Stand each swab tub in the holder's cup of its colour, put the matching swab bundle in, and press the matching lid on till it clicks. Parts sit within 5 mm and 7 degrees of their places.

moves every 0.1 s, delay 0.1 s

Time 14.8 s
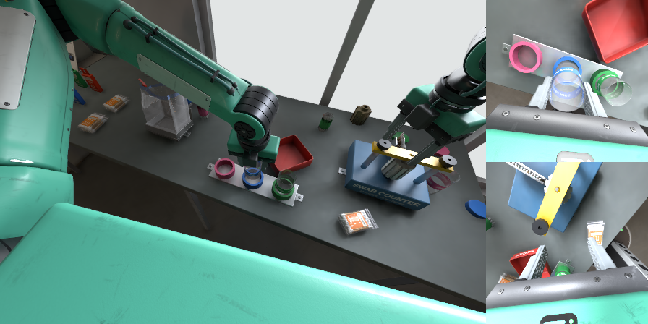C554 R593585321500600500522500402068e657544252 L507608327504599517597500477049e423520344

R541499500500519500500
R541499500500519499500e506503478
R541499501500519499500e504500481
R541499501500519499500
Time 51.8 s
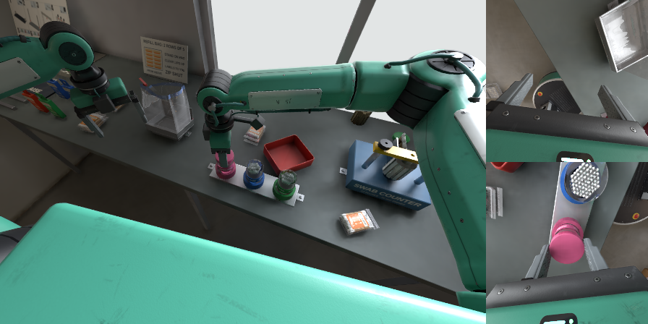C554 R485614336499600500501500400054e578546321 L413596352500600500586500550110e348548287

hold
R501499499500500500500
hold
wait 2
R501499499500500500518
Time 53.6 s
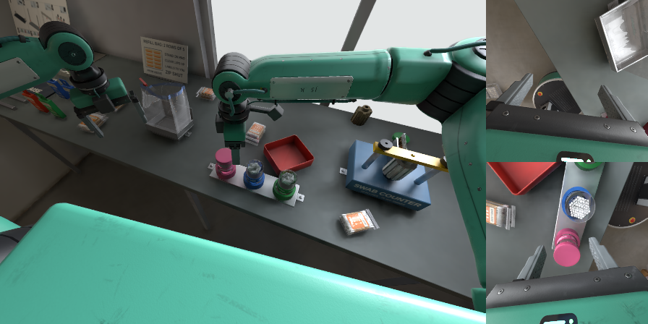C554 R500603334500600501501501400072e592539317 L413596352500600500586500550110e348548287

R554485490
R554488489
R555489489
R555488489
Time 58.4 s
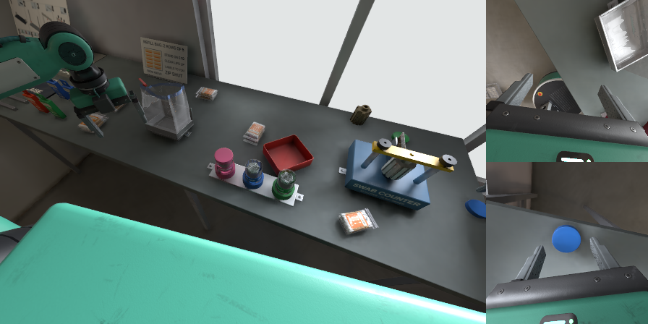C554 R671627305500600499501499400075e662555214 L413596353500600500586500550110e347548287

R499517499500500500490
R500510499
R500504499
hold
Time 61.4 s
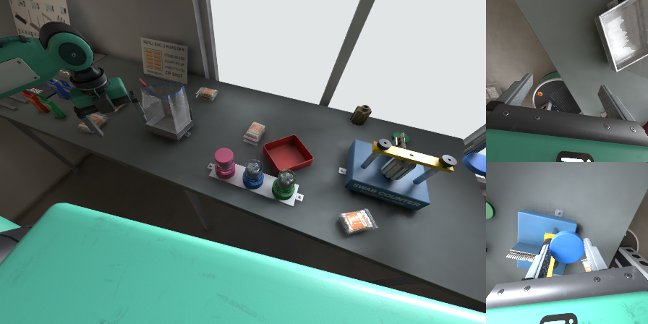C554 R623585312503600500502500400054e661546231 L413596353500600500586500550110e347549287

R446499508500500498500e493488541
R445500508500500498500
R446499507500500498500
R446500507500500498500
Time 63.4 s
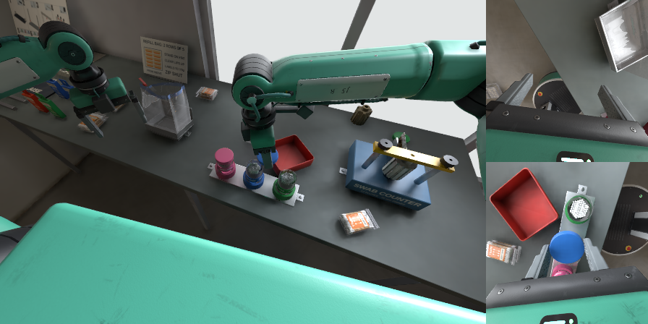C554 R511602327523597499502499400054e590537317 L413596352500600500586500550110e347548287

R491506501
hold
R501499499
hold
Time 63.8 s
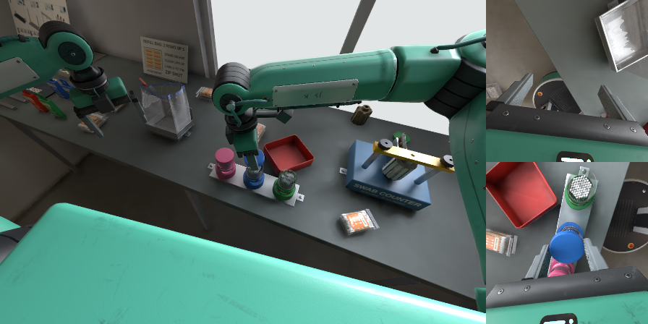C554 R507605328522597500501500400054e587538318 L413596352500600500586500550110e347548287

hold
hold
hold
R502500498
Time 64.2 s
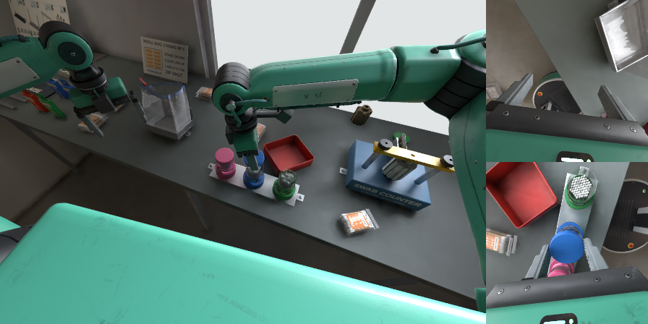C554 R507605328522597500502500400054e587538318 L413596352500600500586500550110e347548287

hold
hold
hold
R499503497
R499507496
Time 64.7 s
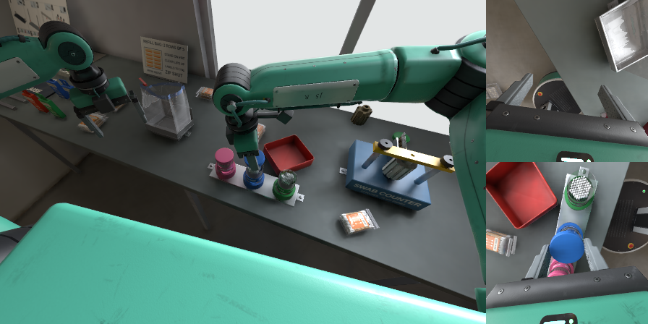C554 R507605328522597500501500400054e587538318 L413596352500600500586500550110e347548287

R499510497
R500511498
R501509499
R502505499
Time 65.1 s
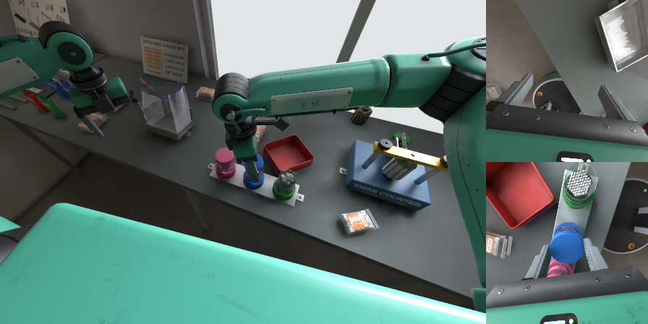C554 R507610327522597500502500400054e587541318 L413596352500600500586500550110e347548287

R502501499
R503500498
R503500499
R503501499
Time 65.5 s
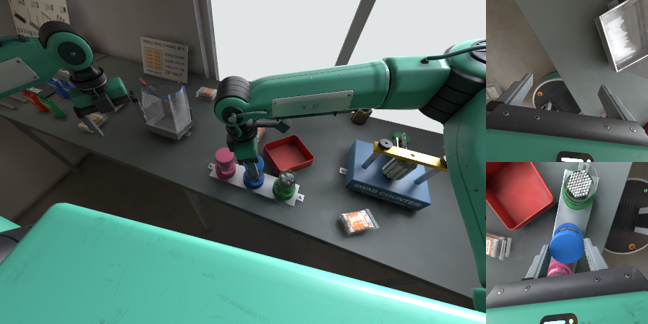C554 R508611327522598500502500400054e587541318 L413596352500600500586500550110e347548287

R502502499500500505500
R502502499500500511500
R502503499500500515500
R502503499500500516500
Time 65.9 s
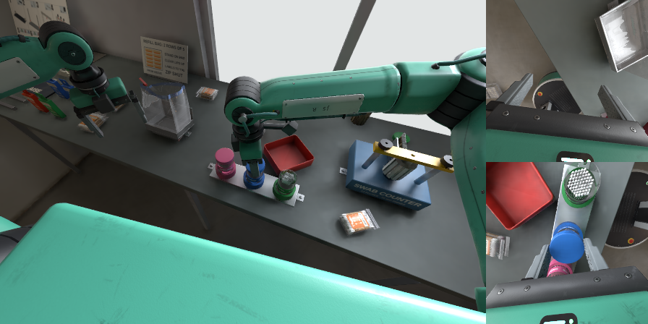C554 R508612327509600500502500400054e595545316 L413596352500600500586500550110e347548287

R500503499500500510500
R499504499500500504500
R498505499
R500507499
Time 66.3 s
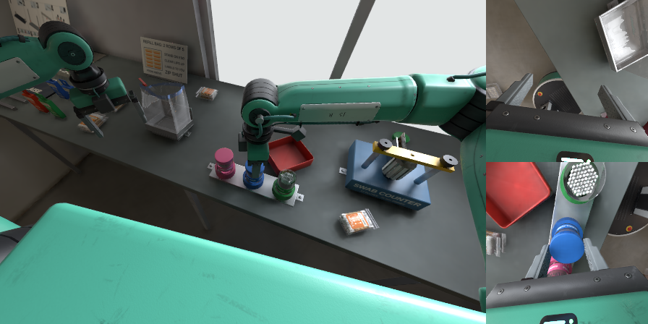C554 R507613327500600500502500400054e600548315 L413596352500600500586500550110e347549287

R501510498e497502501
R502513499
R501514499
R501512499
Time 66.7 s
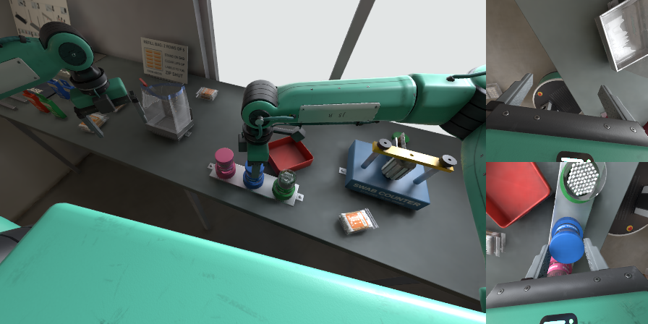C554 R507614328499600500502500400055e600548315 L413597353500600500586500550110e347549288

R502507499
R502501498
R502500498
hold
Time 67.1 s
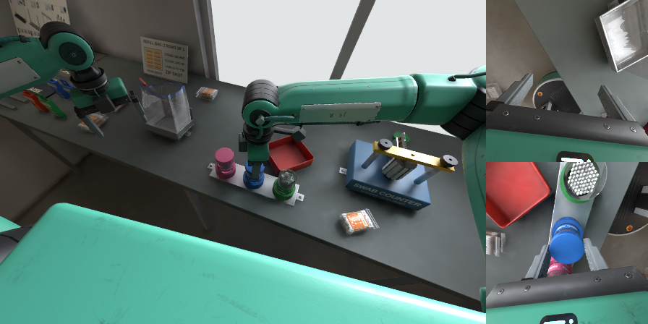C554 R508614327499600500502500400054e600547315 L413596352500600500586500550110e347548287

hold
hold
R501500499500500499518
hold
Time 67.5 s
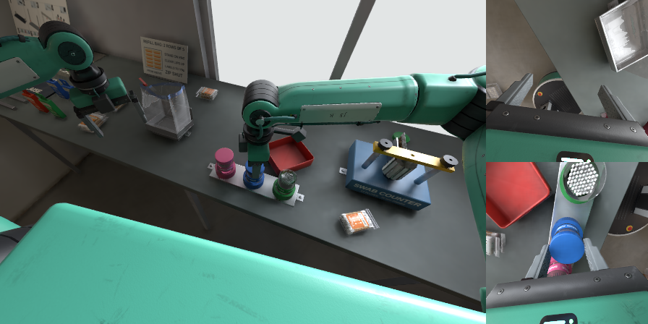C554 R508614327500600500502500400058e600547315 L413596352500600500586500550110e347548287

hold
hold
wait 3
R502492500
R504482502
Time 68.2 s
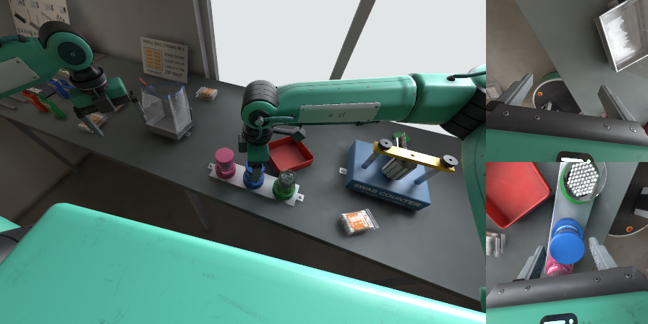C554 R508614327500600500502500400072e600547315 L413596352500600500586500550110e347548287

R513479509500498500500
R524483519500495500500
R534489527500494500500
R541495532500493500500
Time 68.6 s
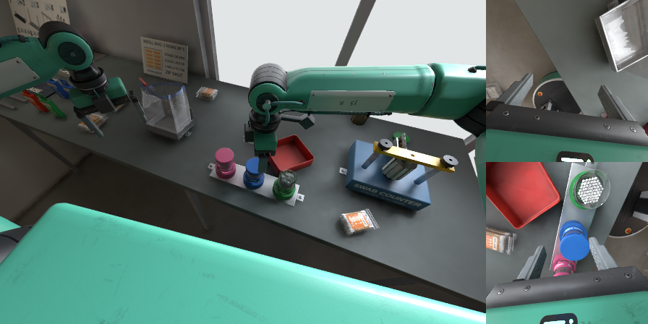C554 R515606333500600500506500400072e607544311 L413596352500600500586500550110e347548287

R545499533500492500500
R546501532500492500500
R547501530500493500500
R548502528500493500500
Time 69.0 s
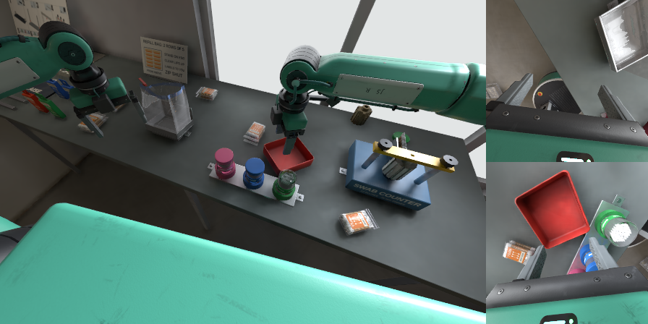C554 R533606348500600499517499402072e618546305 L413596352500600500586500550110e347549287

R549502526501492500500
R550502525501492500500
R551502523500492500500
R551502522500492500500e515500487
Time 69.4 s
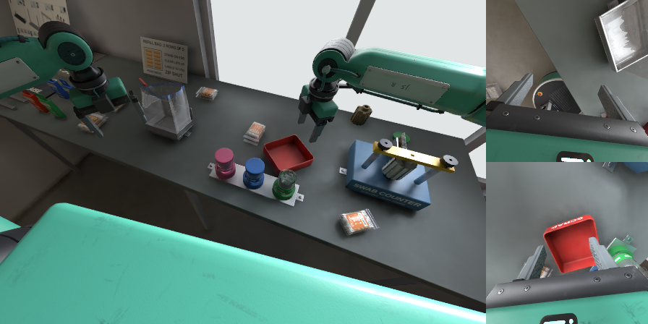C554 R553607359500600500528500404072e627548299 L413596352500600500586500550110e347549287

R552502520500492500500
R553501518501492499500
R554501516501491499500
R554502514500491500500
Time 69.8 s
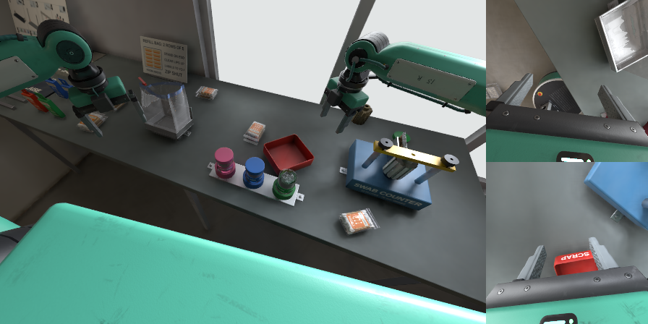C554 R575608368500600500540500408072e633548293 L413596352500600500586500550110e347548287

R555502511500492500500
R555502509500492500503
R555502508501492500500
R556503506501492500500
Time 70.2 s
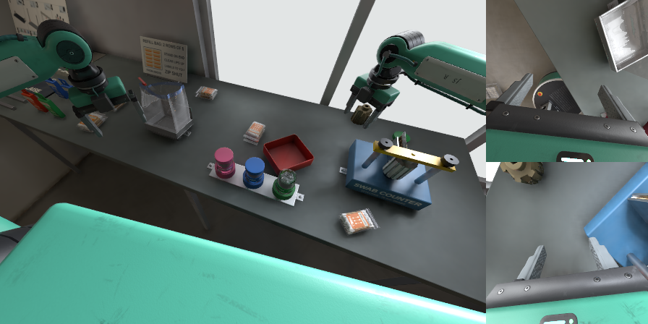C554 R598609374500600499551500414075e638550288 L413596352500600500586500550110e347549287

R556503504500492500500
R556504502500492499500e505501495
R555507501500492499500e504501495
R555509499501493500500
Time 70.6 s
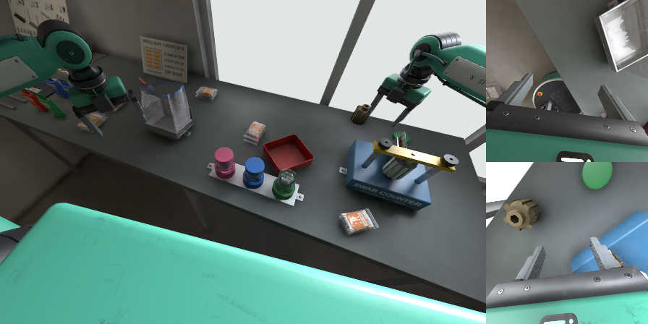C554 R622612376500600500561500421075e641551284 L413596352500600500586500550110e347548287

R553514497501493500500
R550518496500493499500
R541517496500494499500
R528514496500496500500
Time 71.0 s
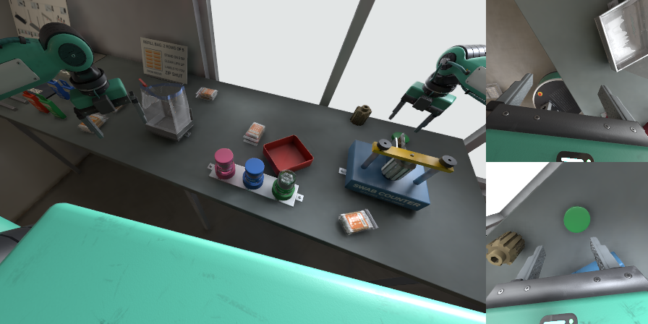C554 R644619376500600499569500427075e642555282 L413597352500600500586500550110e347549287

R515508497
hold
R501499499
R500499499
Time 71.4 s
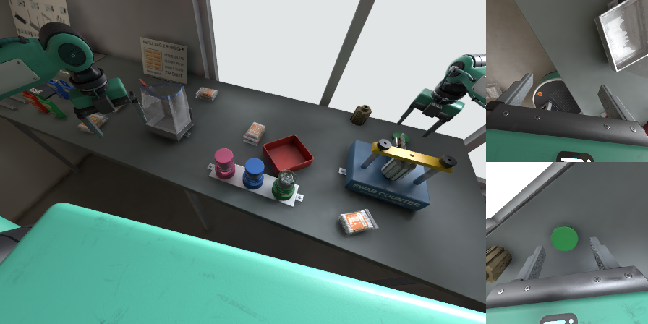C554 R650622375500600500570500429075e642557282 L413597352500600500586500550110e347549287

hold
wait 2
R499499499
hold
hold
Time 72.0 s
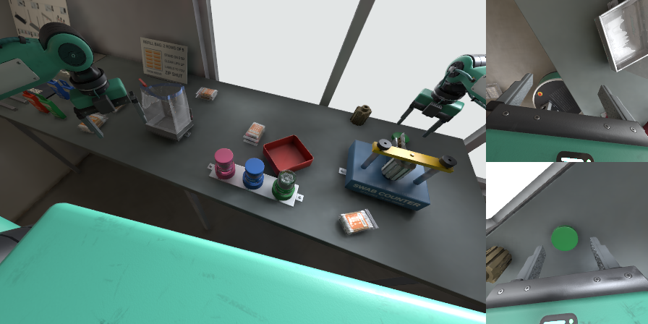C554 R649622375500600500570500429075e642557282 L413597352500600500586500550110e347549287

hold
R497505499
R495511499
R495518499
R497522499
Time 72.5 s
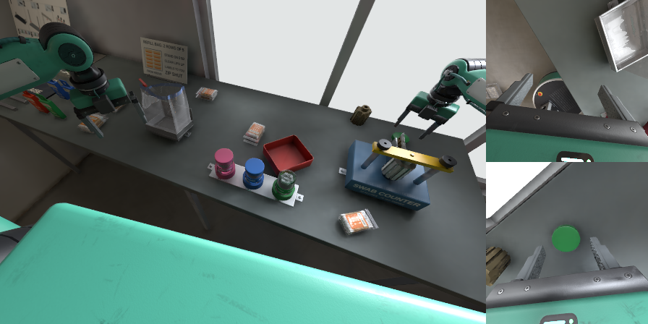C554 R648627375500600500570500429075e642559282 L413597352500600500586500550110e347549287

R499522499
R500518499501500500490
R500509499
R500503498
